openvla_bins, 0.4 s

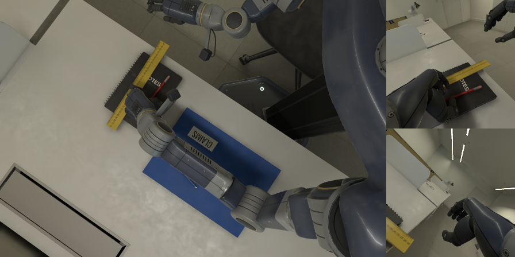R -96 -329 879, -57 -19 80, -74 -31 -60, 37, tips 15 21 124, 21 73 125, 4 73 126, -12 74 122, -28 75 109. L -128 -97 927, 20 -21 96, 82 57 -5, 12, tips 17 -28 107, 18 -66 108, 7 -43 74, -10 -40 66, -21 -39 59. Camera 943, 0 -9 -100

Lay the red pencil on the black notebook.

128 128 128 128 128 128 98 128 128 128 128 128 128 128 128 128 128 128 128 128 128 128 128 123 78 128 128 128 33 128 128 128 128 128 128 128 128 128 128 128 128 128 128 128
